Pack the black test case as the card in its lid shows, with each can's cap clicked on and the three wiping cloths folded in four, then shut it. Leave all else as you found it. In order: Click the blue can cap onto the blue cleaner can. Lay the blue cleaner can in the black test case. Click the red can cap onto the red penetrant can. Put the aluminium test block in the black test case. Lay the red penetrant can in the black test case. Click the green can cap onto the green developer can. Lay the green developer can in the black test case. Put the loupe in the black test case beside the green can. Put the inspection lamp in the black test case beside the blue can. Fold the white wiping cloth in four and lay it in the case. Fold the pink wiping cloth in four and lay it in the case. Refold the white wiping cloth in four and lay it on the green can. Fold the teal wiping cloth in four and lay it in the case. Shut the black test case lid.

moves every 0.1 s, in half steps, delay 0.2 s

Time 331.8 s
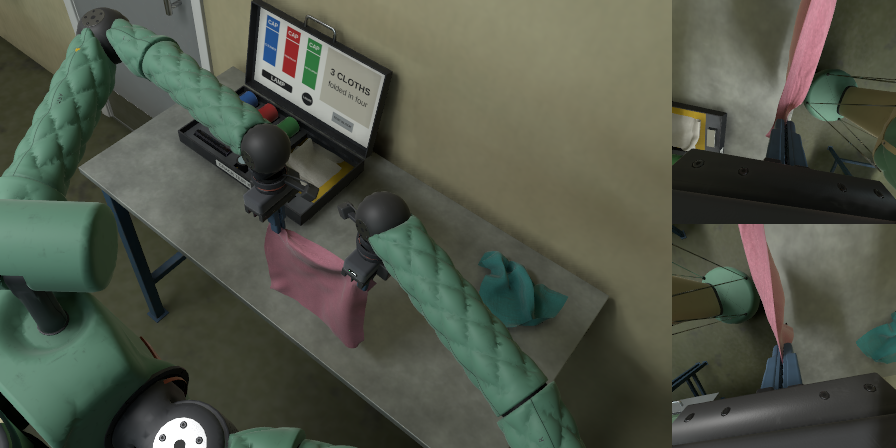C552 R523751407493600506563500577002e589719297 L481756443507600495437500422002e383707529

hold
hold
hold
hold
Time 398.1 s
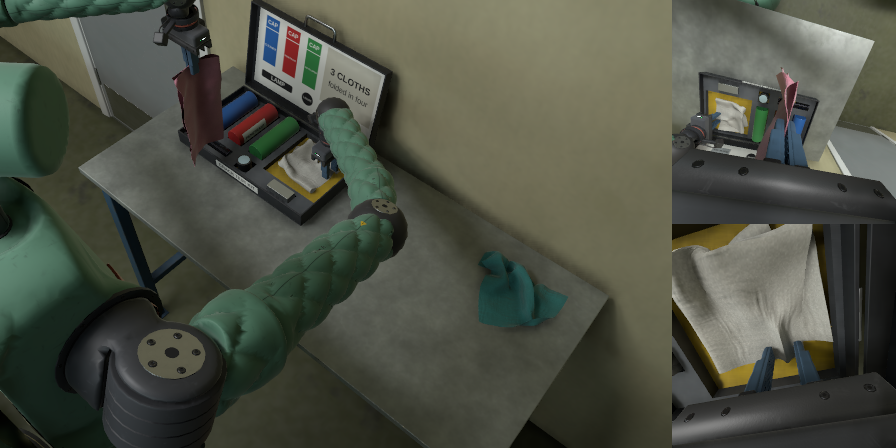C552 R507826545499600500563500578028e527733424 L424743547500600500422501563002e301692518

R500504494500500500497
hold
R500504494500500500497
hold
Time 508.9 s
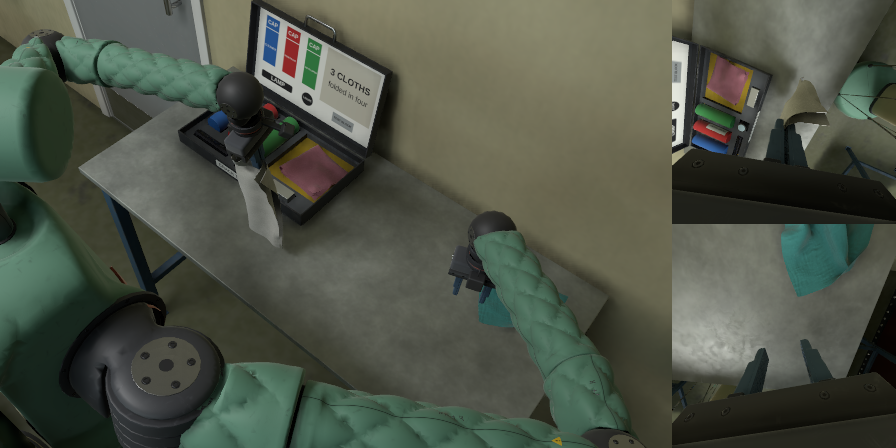C552 R582787425500600500595500467046e590694303 L469751485508599511455513412002e352720527

L534468545491470503500e538452514
L534470545490468504500e538462511
L533476543490468504500
L533484543491468503500
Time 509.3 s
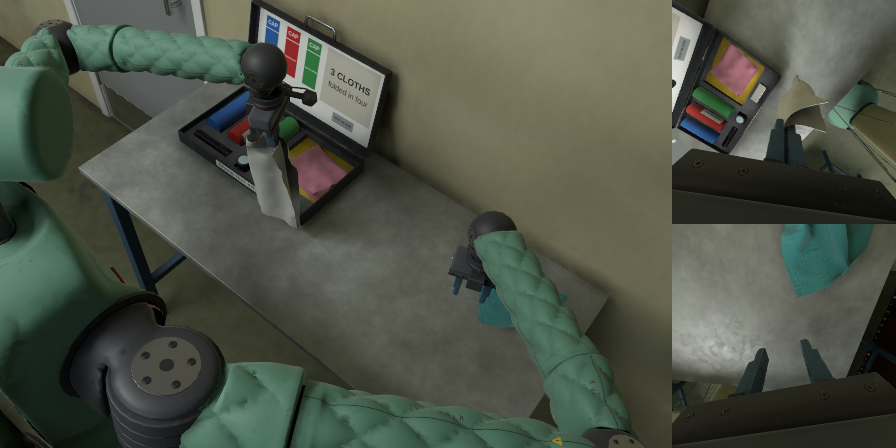C552 R582787425500600500595500467046e590694303 L477744495503600505476506403002e358712529

L533488543494468500500
L531494539499468499500
L529498536500468500500
L529500536500468500500
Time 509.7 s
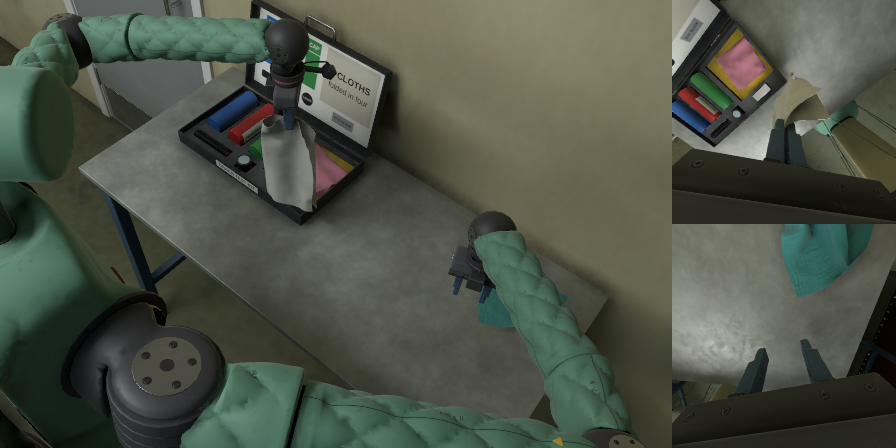C552 R582787425500600500595500467046e590694303 L485742504500600500500500400002e364712529

L530502538501466499500
L529506536501466499500
L529510536501466499500
L529510539500466500500
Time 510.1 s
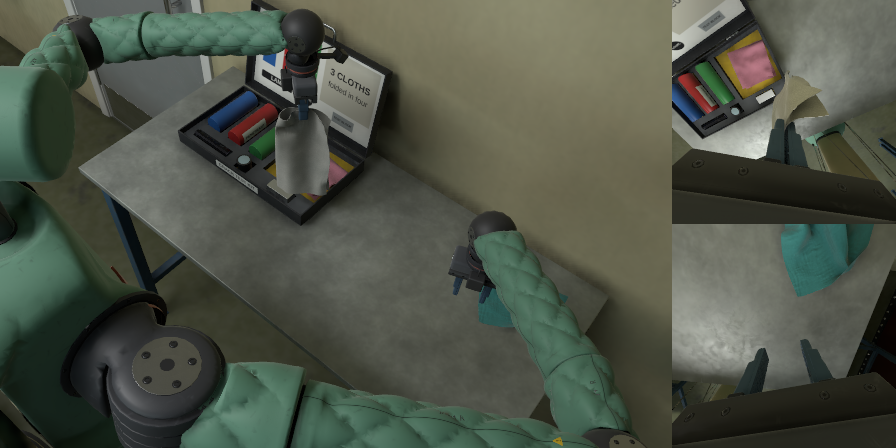C552 R582787425500600500595500467046e590694303 L492742512500600500523500403002e370713529

L530508538500466500500e538502497
L530508538501468499500
L530508538501468499500
L530510538500466500500
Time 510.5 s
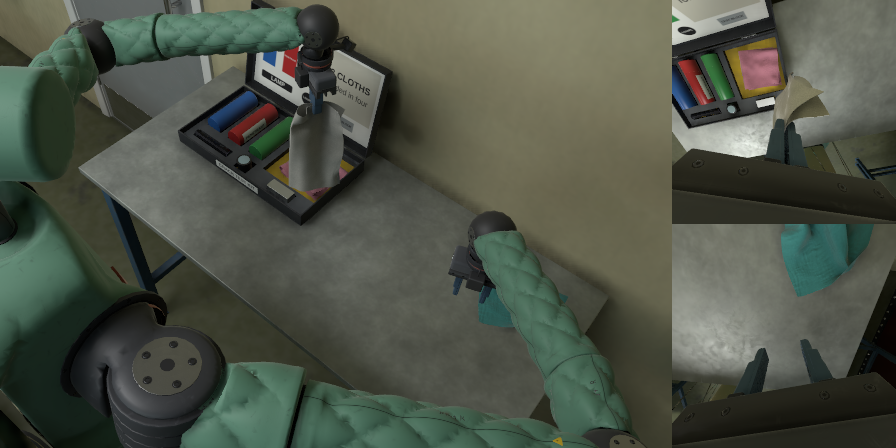C552 R582787425500600500595500467046e590694303 L499745520500600500547500412002e375714529

L530510538500466500500
L527508535501468499500
L523506530501472499500
L518504525501478499500
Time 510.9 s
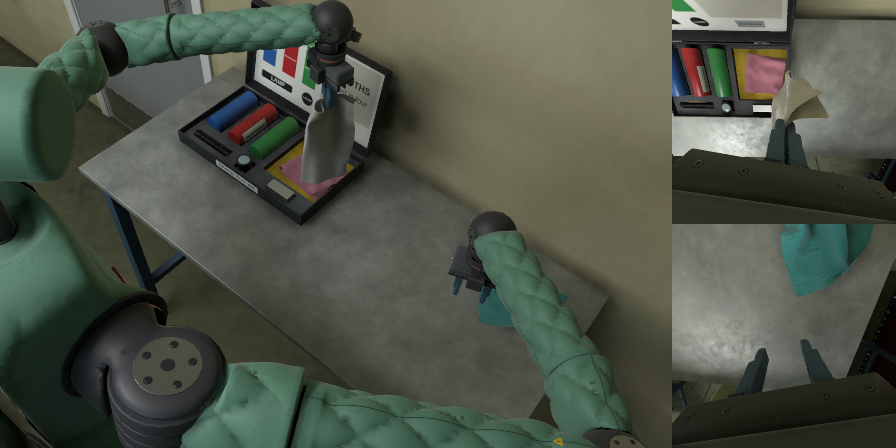C552 R582787425500600500595500467046e590694303 L506748528500600500567500425002e382715527

L511502517501484499500
L507500510
L500498503500496500500
L497496500
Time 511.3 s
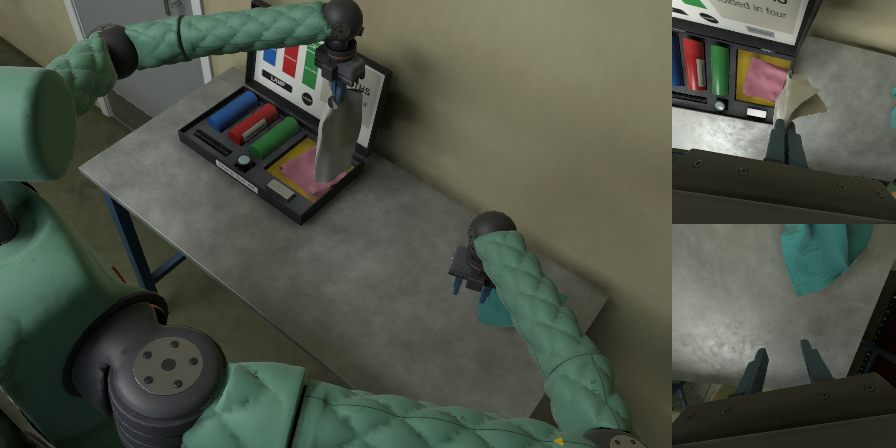C552 R582787425500600500595500467046e590694303 L510749533500600501577500436002e385716527

hold
hold
hold
hold
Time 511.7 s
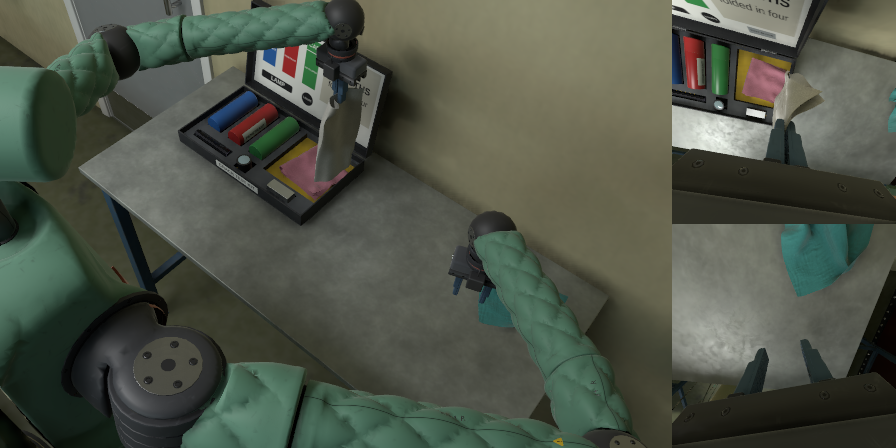C552 R582786425500600500595500467046e590694303 L511749533500600500578500437002e385716527

hold
hold
hold
hold
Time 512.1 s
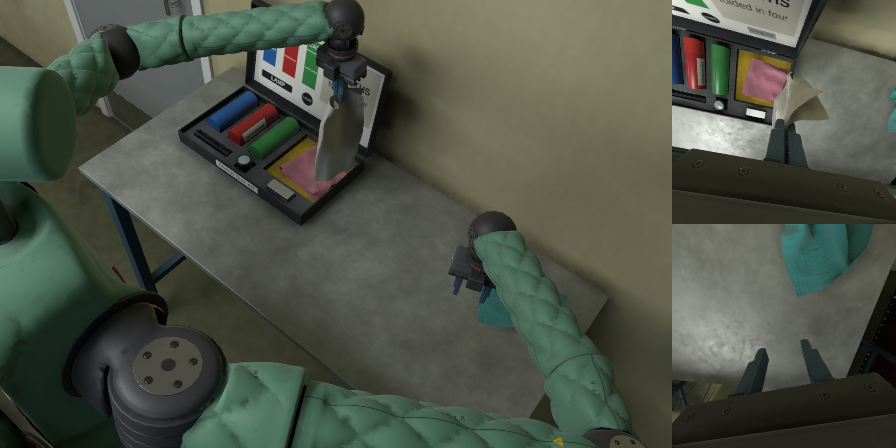C552 R582787425500600500595500467046e590694303 L511749533500600500578500437002e385716527

hold
hold
hold
hold
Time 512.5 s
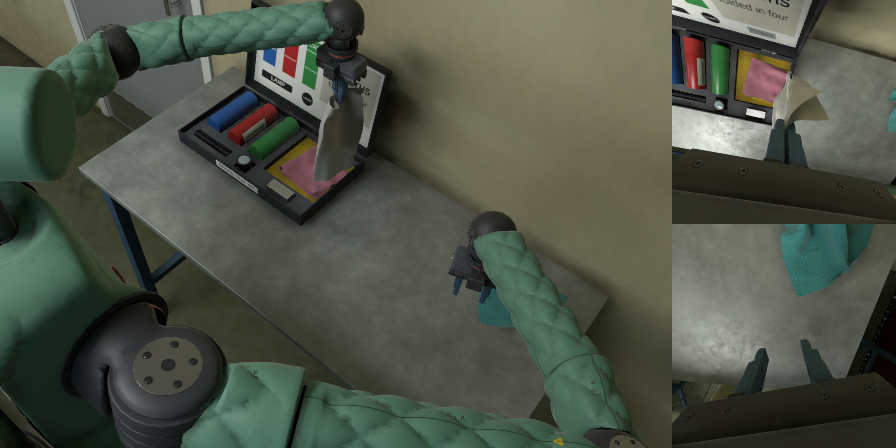C552 R582787425500600500595500467046e590694303 L511749533500600500577500437002e385716527

hold
hold
hold
hold
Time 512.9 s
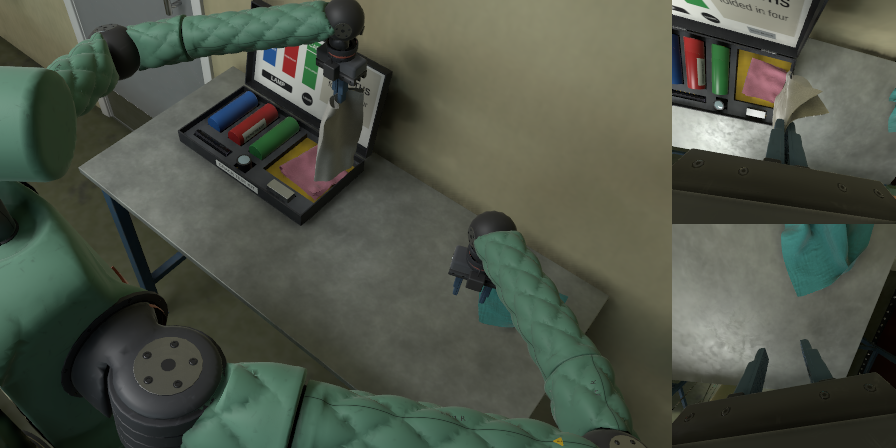C552 R582787425500600500595500467046e590694303 L511749533500600500577500437002e385716527

hold
hold
hold
hold
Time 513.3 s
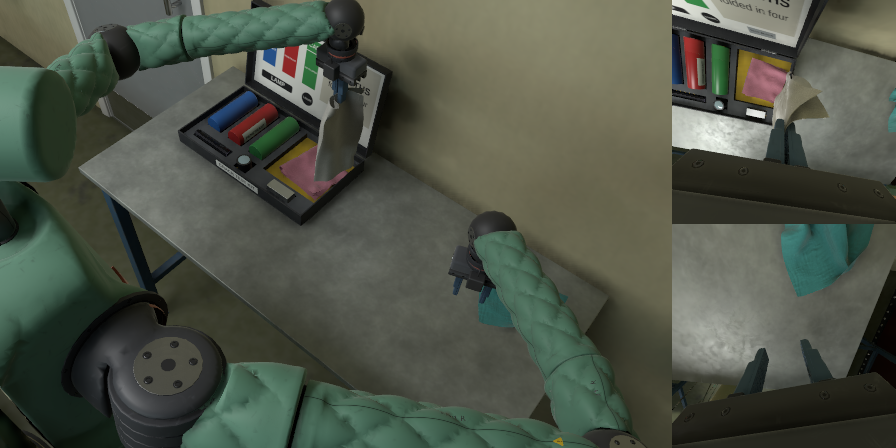C552 R582787425500600500595500467046e590694303 L511749533500600500577500437002e385716527

L490498504
L481498512
L473500520
L465500524e483498502
L457502530e479496504
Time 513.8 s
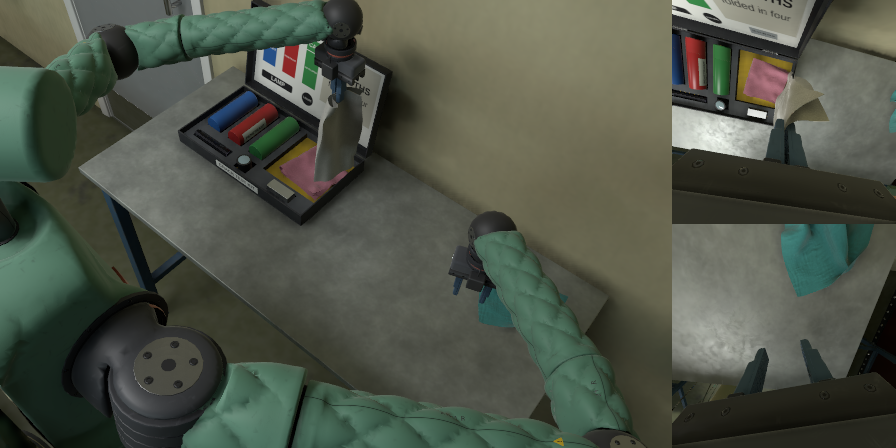C552 R582787425500600500595500467046e590694303 L508749535500600500578500437002e382716527

L452500537e473498503
L452502537e474502502
L451502538499500499500e474502502
L452502537e474500502
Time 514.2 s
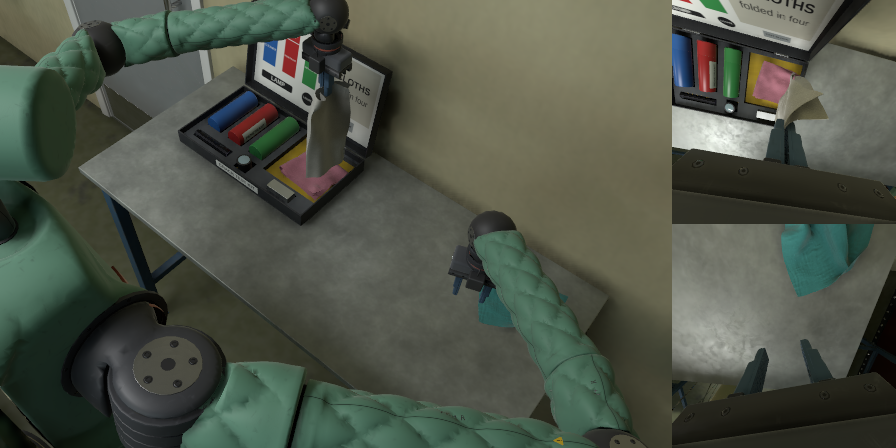C552 R582787425500600500595500467046e590694303 L500750542500600500578500437002e374715528

L449502537
L451502535
L451504538
L452508537
